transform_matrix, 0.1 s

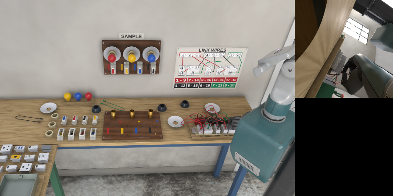R 331 -267 915, 81 56 -18, -56 83 7, 0, tips 15 40 105, 19 53 108, 7 45 62, -10 43 56, -22 41 51. Base. Camera -173 772 1916, 59 -51 -63, -63 -77 3
matrix: -0.182 -0.558 0.809 0.331 -0.046 0.827 0.560 -0.267 -0.982 0.065 -0.176 0.915; gripper: 0.000; thumb: 0.015 0.040 0.105; index: 0.019 0.053 0.108; middle: 0.007 0.045 0.062; ring: -0.010 0.043 0.056; little: -0.022 0.041 0.051
base: 0.000 0.000 0.000

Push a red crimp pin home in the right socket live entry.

matrix: -0.230 -0.555 0.799 0.331 -0.092 0.830 0.550 -0.269 -0.969 0.053 -0.242 0.923; thumb: 0.022 0.065 0.085; index: 0.025 0.027 0.086; ring: -0.010 0.044 0.056; little: -0.021 0.041 0.051
